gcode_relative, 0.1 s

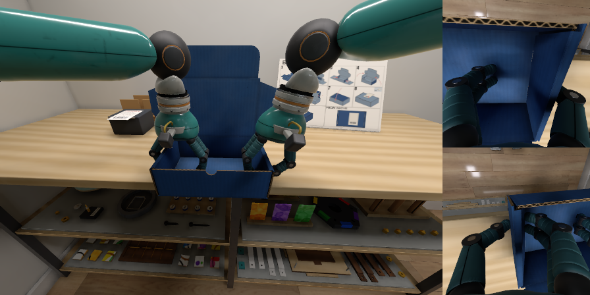R 457 -91 33, 0 18 -98, 3 98 18, 19, tips 0 -17 144, 12 20 146, -12 20 147. L 488 97 21, 1 4 -100, 5 100 4, 67, tips 0 44 146, 12 -40 146, -12 -40 146. Base. Head 0 30. Camera 198 0 247, 87 0 -50, 0 -100 0

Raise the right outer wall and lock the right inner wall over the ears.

T1 G91 G1 X0.9 Y-0.4 Z-0.2 A1.5 B-0.1 C-0.2 S3.4
T1 M100 (thumb) 0.0 1.3 -0.2
T1 M100 (index) 0.0 -1.2 0.0
T1 M100 (middle) 0.0 -1.1 -0.8
T2 G91 G1 X0.0 Y0.0 Z0.0 A0.0 B0.0 C0.0 S66.2
